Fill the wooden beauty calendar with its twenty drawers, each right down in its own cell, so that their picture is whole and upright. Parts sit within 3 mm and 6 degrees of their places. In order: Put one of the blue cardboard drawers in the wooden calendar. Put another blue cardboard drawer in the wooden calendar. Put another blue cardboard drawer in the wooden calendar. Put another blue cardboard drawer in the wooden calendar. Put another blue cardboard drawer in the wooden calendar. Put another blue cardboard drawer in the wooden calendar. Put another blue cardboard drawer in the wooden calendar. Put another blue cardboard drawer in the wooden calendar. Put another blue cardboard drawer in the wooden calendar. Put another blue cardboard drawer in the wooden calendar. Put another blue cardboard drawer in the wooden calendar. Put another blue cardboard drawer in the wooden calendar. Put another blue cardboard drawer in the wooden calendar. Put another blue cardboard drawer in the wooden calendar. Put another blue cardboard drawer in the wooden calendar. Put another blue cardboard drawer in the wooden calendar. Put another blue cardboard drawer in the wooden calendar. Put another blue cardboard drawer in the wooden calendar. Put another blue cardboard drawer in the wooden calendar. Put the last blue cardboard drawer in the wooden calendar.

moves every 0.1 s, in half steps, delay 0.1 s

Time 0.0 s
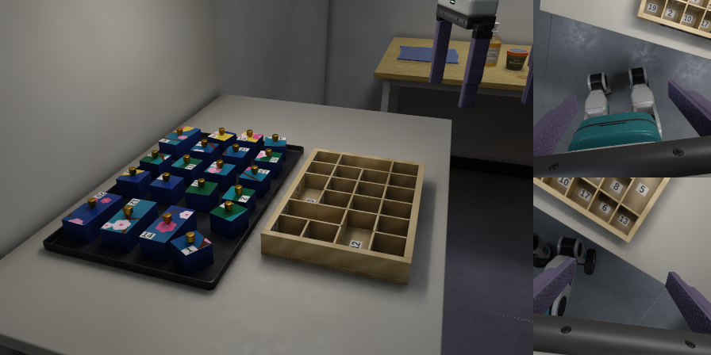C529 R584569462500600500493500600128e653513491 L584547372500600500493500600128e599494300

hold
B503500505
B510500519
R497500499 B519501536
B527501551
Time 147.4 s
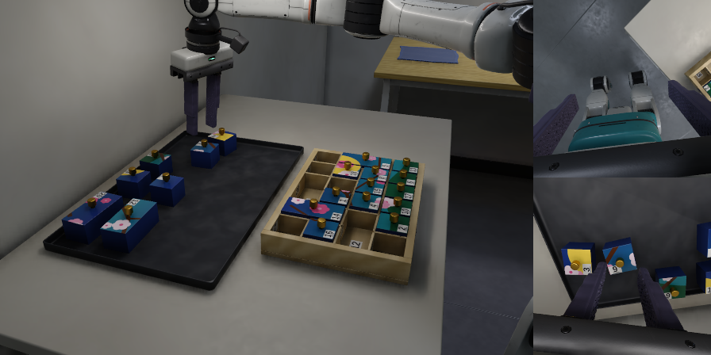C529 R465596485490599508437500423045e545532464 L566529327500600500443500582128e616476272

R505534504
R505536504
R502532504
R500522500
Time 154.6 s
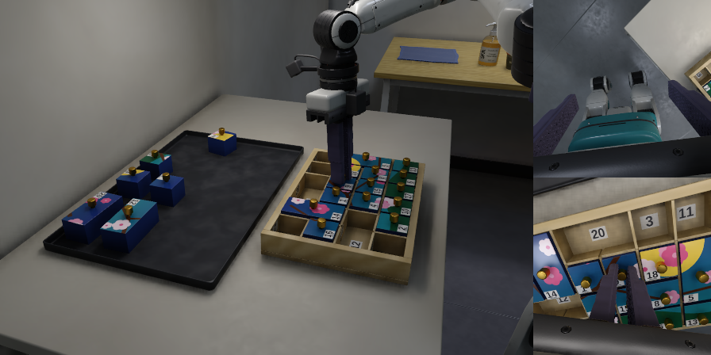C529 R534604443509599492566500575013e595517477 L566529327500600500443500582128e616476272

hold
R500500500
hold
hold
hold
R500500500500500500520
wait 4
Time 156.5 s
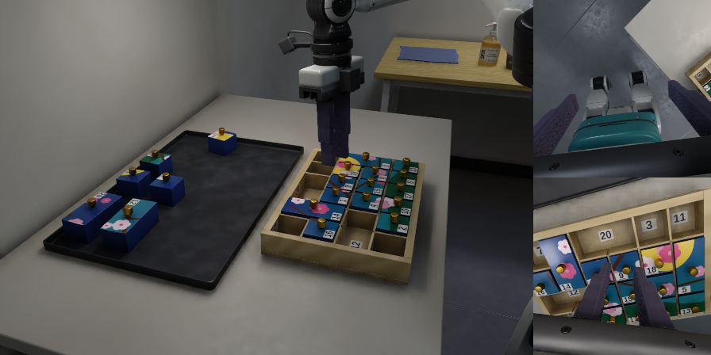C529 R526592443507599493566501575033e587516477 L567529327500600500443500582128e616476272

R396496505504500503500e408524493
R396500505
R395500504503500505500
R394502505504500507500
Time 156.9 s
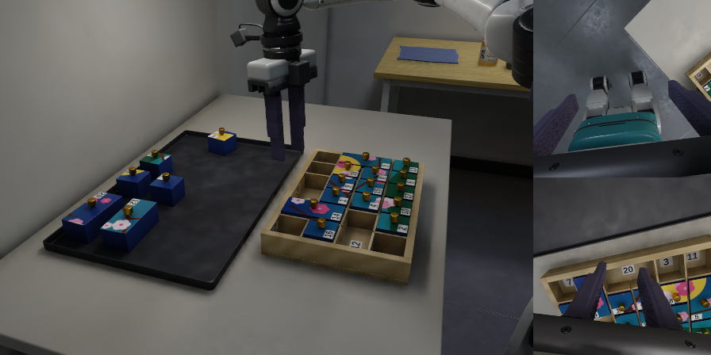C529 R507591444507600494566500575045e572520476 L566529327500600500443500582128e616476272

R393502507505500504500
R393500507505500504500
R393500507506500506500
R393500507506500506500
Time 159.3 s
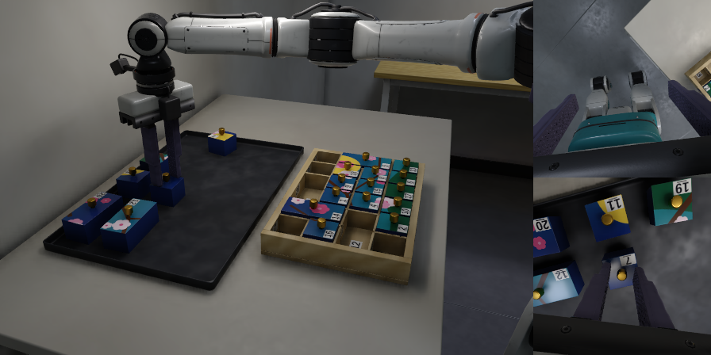C529 R452605447500600500566500575013e527540445 L566529327500600500443500582128e616476272

R500500500
hold
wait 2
R500482500
R499460498
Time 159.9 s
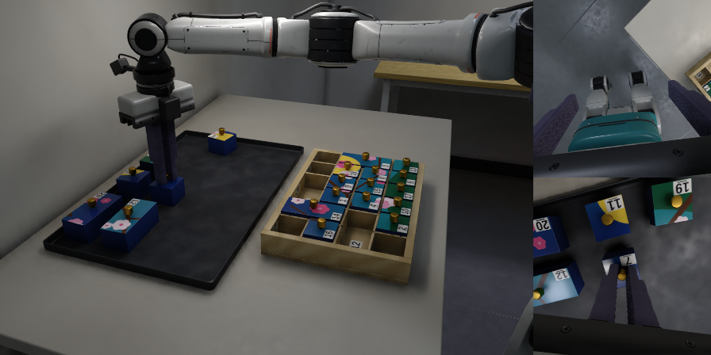C529 R452604447500600500566500575012e527539445 L566529327500600500443500582128e616476272

R501430497499496498500
R506412494499490498500
R518420488502474499500
R530442484502456499500
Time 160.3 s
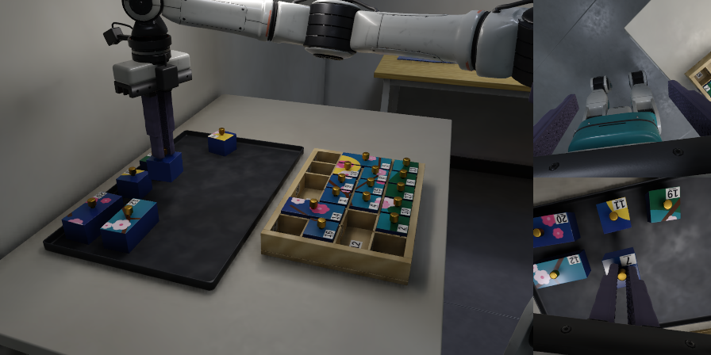C529 R454588446500600500558500581012e527535446 L566529327500600500443500582128e616476272

R536468478500444500500
R540488474497436499500
R544498472499432498500
R544500472499434498500
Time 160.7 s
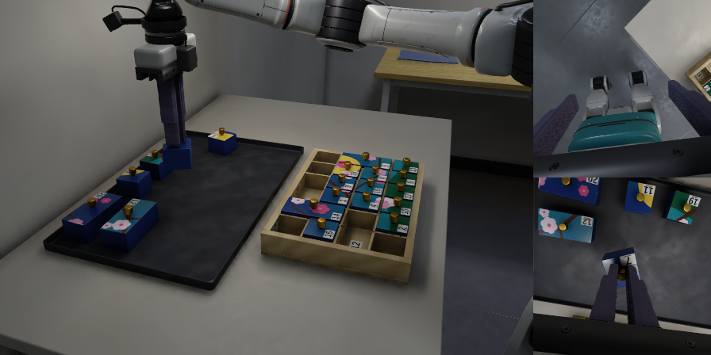C529 R462583440500600501515499599012e534534454 L566529327500600500443500582128e616476272

R542500473499434498500
R542500473499434498500
R541500471499434498500
R542500473499432498500
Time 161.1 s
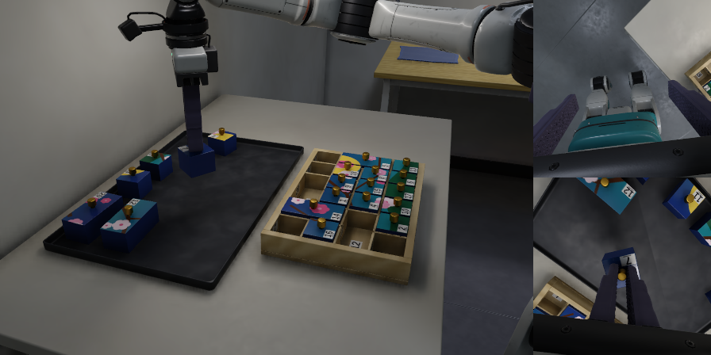C529 R471583434500600501466499594012e540533460 L566529327500600500443500582128e616476272

R542500473499432498500
R542500473499434498500
R542500473499434498500
R542500473500434500500
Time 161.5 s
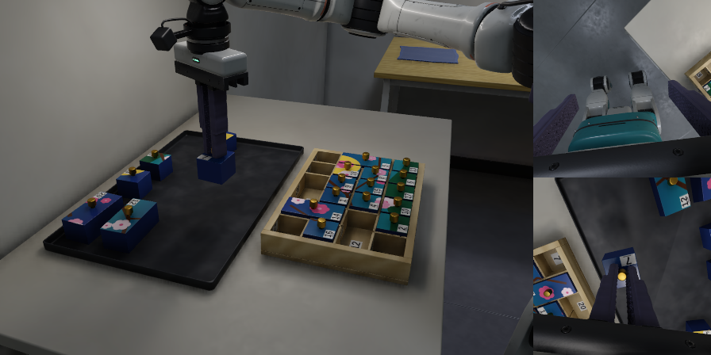C529 R480583428500600501424500565012e545531464 L566529327500600500443500582128e616476272

R541500471500434500500
R542500473499432498500
R542500473499432498500
R542500473499434498500e513500511
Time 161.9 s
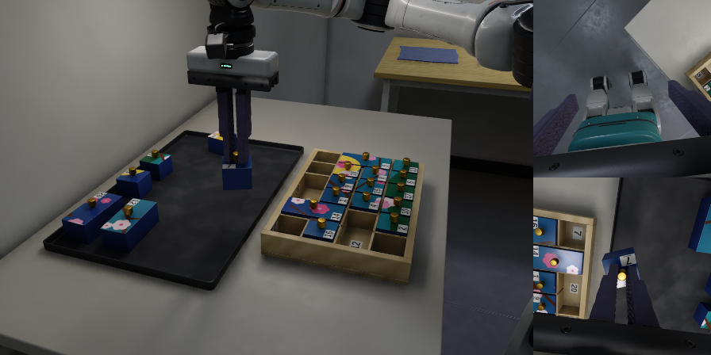C529 R490583422500600501402500519012e549529467 L566529327500600500443500582128e616476272

R541498471499434498500
R540498474497434499500
R542500473500434500500
R542500473500432500500
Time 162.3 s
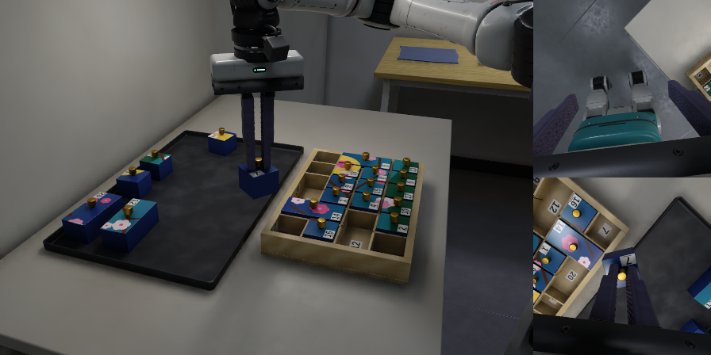C529 R499583416500600500405500469012e552528468 L566529327500600500443500582128e616476272

R542500473499434498500
R539504475499438498500
R532520479500450500500
R524538485500464500500
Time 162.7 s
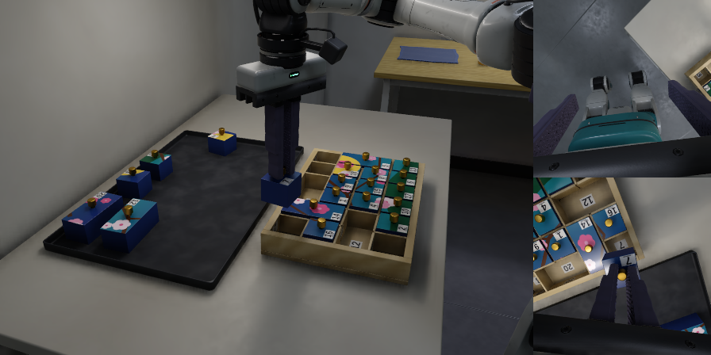C529 R507585411500600501428500431012e553527469 L566529327500600500443500582128e616476272

R512544493499480498500
R504538498
R500522500
R500508500
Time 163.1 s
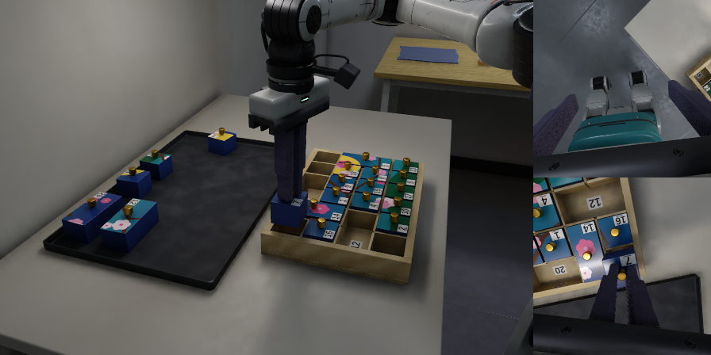C529 R509593410500600500435501424012e554527469 L566529327500600500443500582128e616476272

hold
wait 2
R499504498
R501508497
R501512497
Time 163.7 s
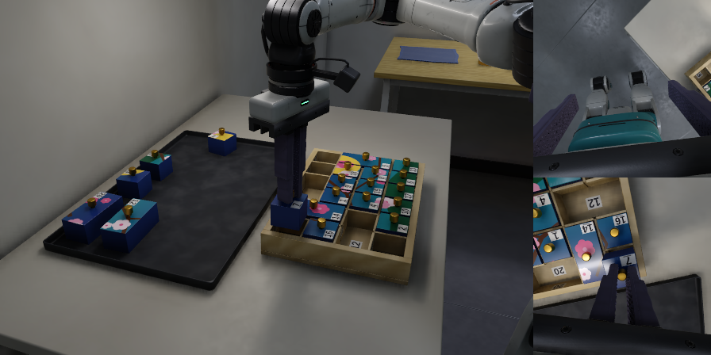C529 R509594410500600500434501425012e554527469 L566529327500600500443500582128e616476272

R500512500499500503500
R500512500
R500510500
R500510500
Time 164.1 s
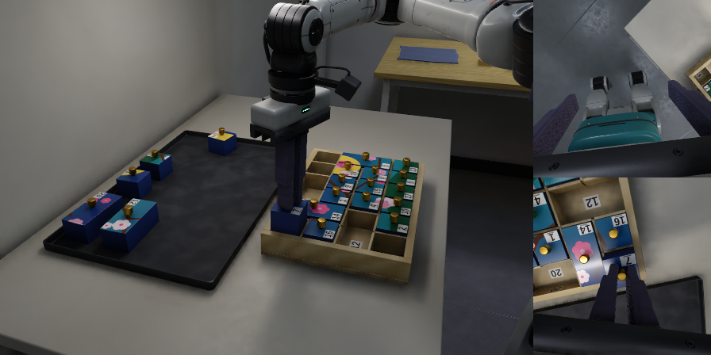C529 R509596410499600500434499425012e554527470 L566529327500600500443500582128e616476272

R500512500
R500512500
R500510500
R500510500
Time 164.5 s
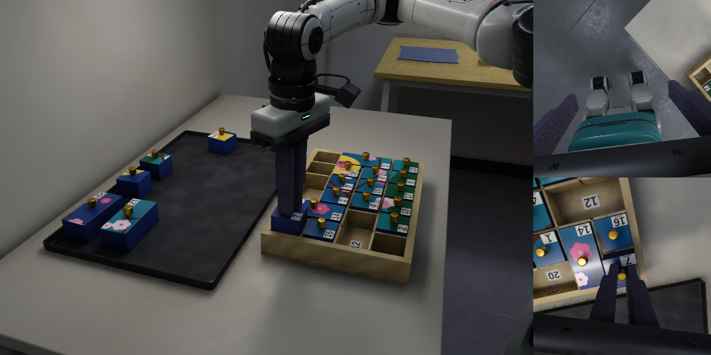C529 R509599410499600500434500425012e554527470 L566529327500600500443500582128e616476272

R500510500
R500512500
R500512500
R500512500
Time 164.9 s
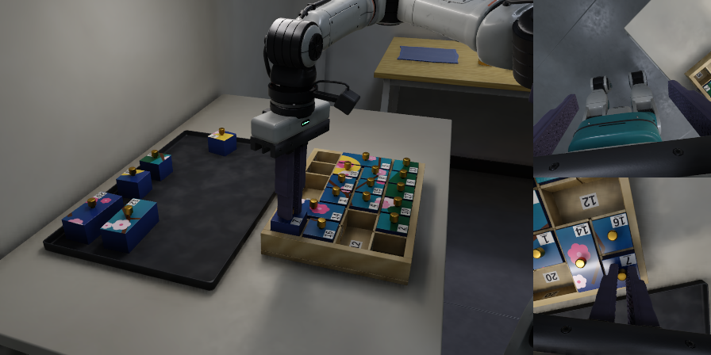C529 R509601410499600500434500425012e554527469 L566529327500600500443500582128e616476272

R500510500
R500510500
R500510500
R500506500
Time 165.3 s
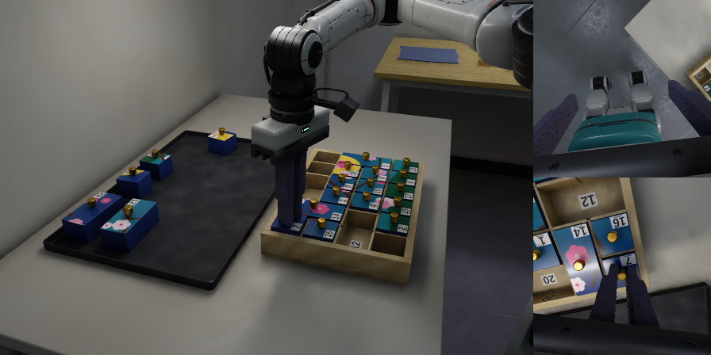C529 R509604410499600500434500425013e554527469 L566529327500600500443500582128e616476272

hold
hold
R500500500
hold
hold
hold
R500500500500500500520
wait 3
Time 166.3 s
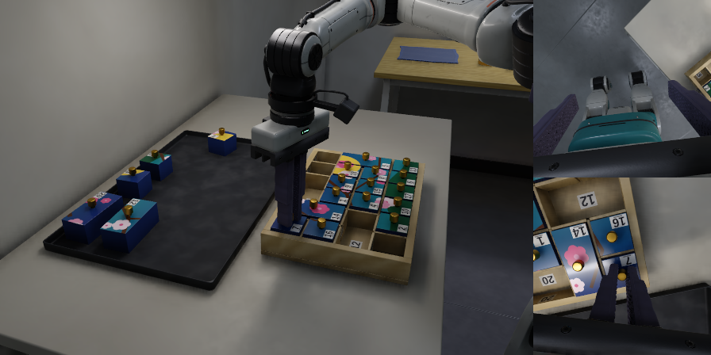C529 R509604410499600500434500425013e554527469 L566529327500600500443500582128e616476272

hold
hold
R500496500
R500484500
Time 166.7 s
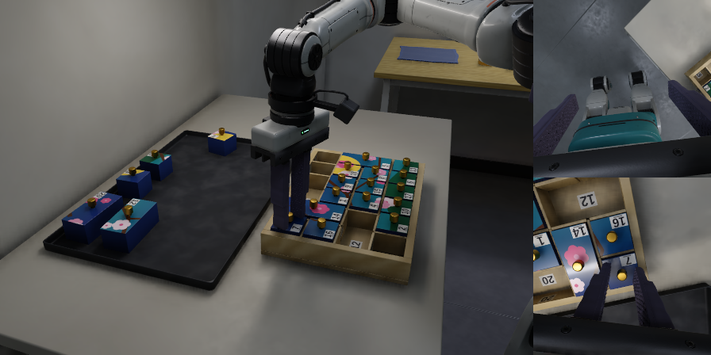C529 R509604410499600500434500425033e554527469 L566529327500600500443500582128e616476272

R496468500
R488450502500498500500
R471448504500492500512
R439462510503486501500
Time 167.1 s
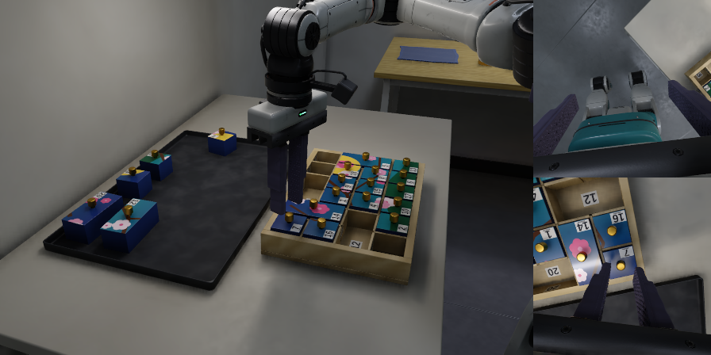C529 R506594410499600500436499423033e553527469 L566529327500600500443500582128e616476272

R414478514504480503500
R404492515505478504500
R399498515503478505500
R399502515503478505500
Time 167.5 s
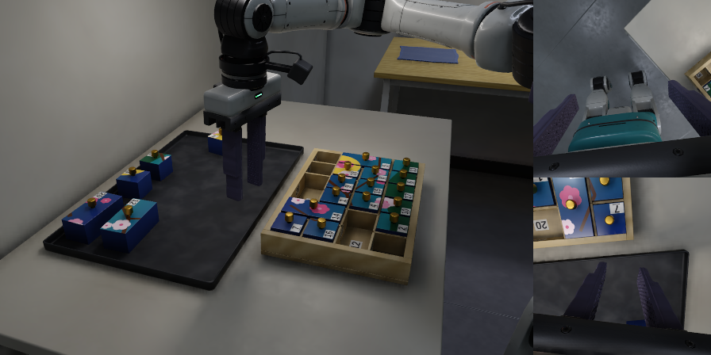C529 R486591413497600502449500414045e543532462 L566529327500600500443500582128e616476272

R398502513504478507500
R397502512504478507500
R397500512504476507500
R396500510502476508500
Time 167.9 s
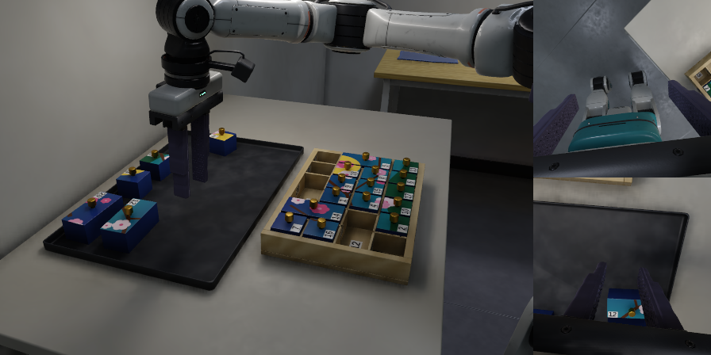C529 R464591416494600503465500407045e532537452 L566529327500600500443500582128e616476272

R398504509502478508500
R404512508502480508500e453500432
R421520506504484507500
R451524506503490505500
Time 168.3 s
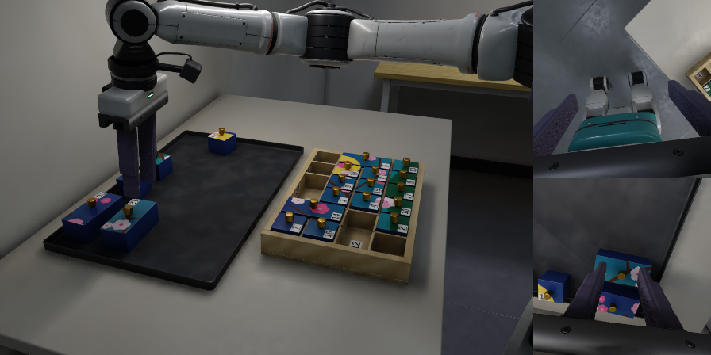C529 R445594417490600502479500402045e522538437 L566529327500600500443500582128e616476272

R477524503
R492516502
hold
R498500501
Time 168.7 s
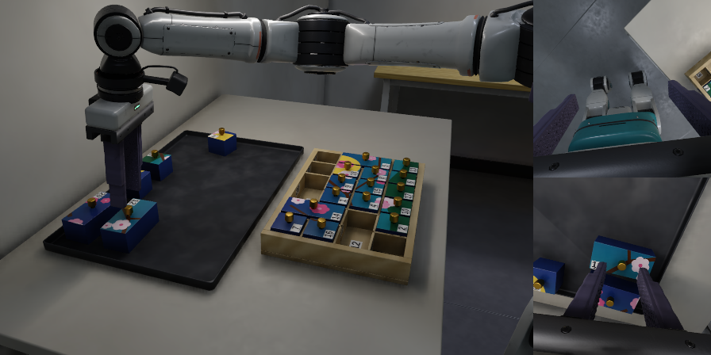C529 R442597418489599502480500402045e521539435 L566529327500600500443500582128e616476272

hold
hold
R500516500499498503488
R500532500
R501538502501500502500
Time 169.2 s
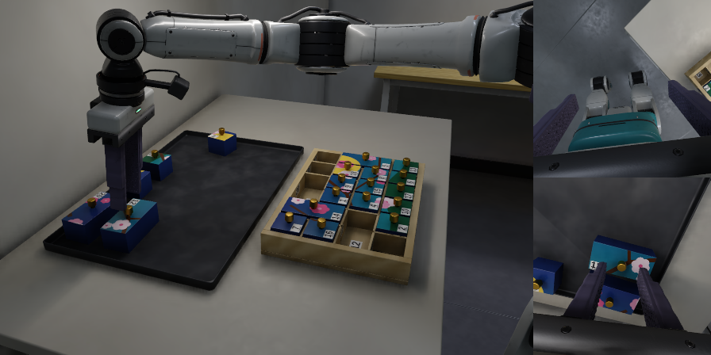C529 R442601418488599502481500402038e522541436 L566529327500600500443500582128e616476272

R498532501
R500518500
hold
hold
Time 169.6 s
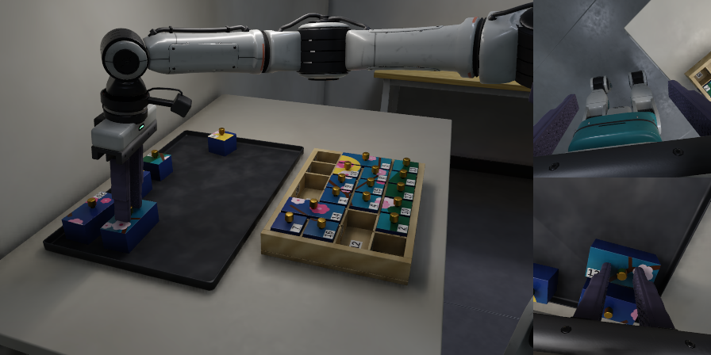C529 R442605418487599502481500402033e522542436 L566529327500600500443500582128e616476272

R498500501500500500468
hold
R500500500
hold
hold
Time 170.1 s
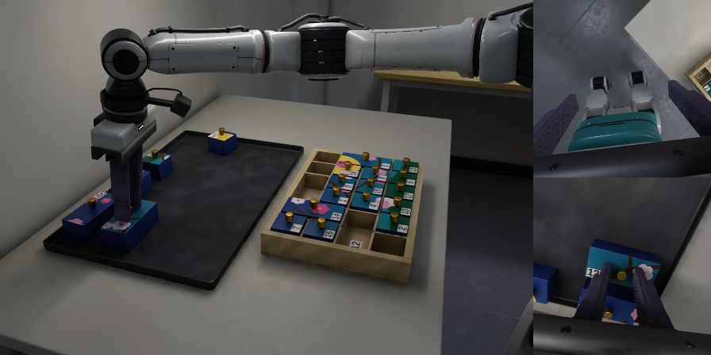C529 R442605418487599502481500402013e522542436 L566529327500600500443500582128e616476272

hold
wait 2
R500482500500502500500
R503460501499502498500
R504430500499504498500
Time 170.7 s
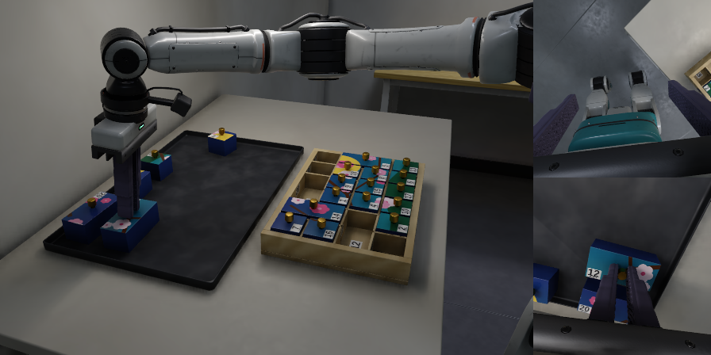C529 R442603418488599502480500402013e522541436 L566529327500600500443500582128e616476272

R510410502500510500500
R525418505500528500500
R544442510500546500500
R558468510499558498500
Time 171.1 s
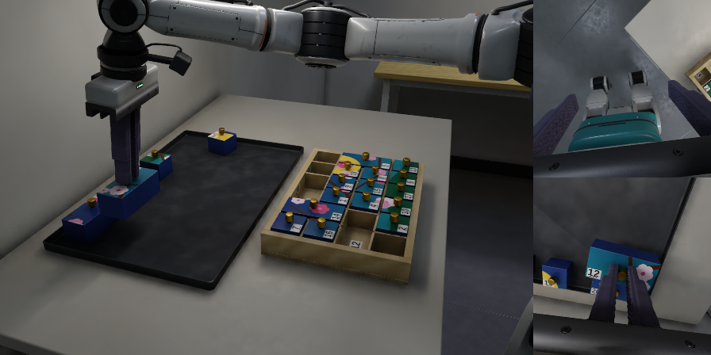C529 R446586419488599504466499406013e524536440 L566529327500600500443500582128e616476272

R566488510499564498500
R571498510501568497500
R573502509499568498500
R574502506499568498500
